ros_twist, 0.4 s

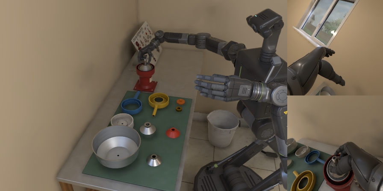R 504 -571 199, 17 73 -66, 98 -21 1, 27, tips 15 18 125, 15 76 125, 6 44 74, -10 41 66, -22 40 58. L 415 308 601, 66 -75 -10, -72 -59 -36, 96, tips 15 12 123, 21 -106 124, 4 -106 125, -13 -107 122, -28 -104 102. Base. Camera 718 999 1064, -10 -80 -59, -99 15 -3

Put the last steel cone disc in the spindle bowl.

right_twist: {linear: {x: -0.026, y: 0.031, z: 0.061}, angular: {x: -0.05, y: 0.04, z: -0.01}}
right_gripper: {position: 0.026}
right_thumb: {thumb_x: 0.000, thumb_y: 0.000, thumb_z: 0.000}
right_index: {index_x: 0.000, index_y: 0.000, index_z: 0.000}
right_middle: {middle_x: 0.000, middle_y: 0.000, middle_z: 0.000}
right_ring: {ring_x: 0.000, ring_y: 0.000, ring_z: 0.000}
right_little: {little_x: 0.000, little_y: -0.003, little_z: 0.003}
left_twist: {linear: {x: 0.000, y: 0.000, z: 0.000}, angular: {x: 0.00, y: 0.00, z: 0.00}}
left_gripper: {position: 0.096}
left_thumb: {thumb_x: 0.000, thumb_y: 0.000, thumb_z: 0.000}
left_index: {index_x: 0.000, index_y: 0.000, index_z: 0.000}
left_middle: {middle_x: 0.000, middle_y: 0.000, middle_z: 0.000}
left_ring: {ring_x: 0.000, ring_y: 0.000, ring_z: 0.000}
left_little: {little_x: 0.000, little_y: 0.000, little_z: 0.000}
cmd_vel: {linear: {x: 0.000, y: 0.000}, angular: {z: 0.000}}
